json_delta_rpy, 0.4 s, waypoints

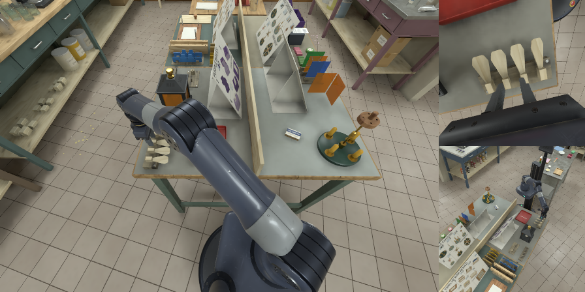R 384 556 943, 0 0 -100, -98 -22 0, 34. Base. Camera 9 170 1590, 53 11 -84, 21 -98 0

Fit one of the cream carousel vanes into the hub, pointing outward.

{"arm": {"position": {"x": 11.6, "y": 9.1, "z": -5.3}, "rotation": {"roll": 0.4, "pitch": 0.1, "yaw": -0.4}}, "base": {"forward": 0.0, "left": -0.1, "turn_left": 0.0}}
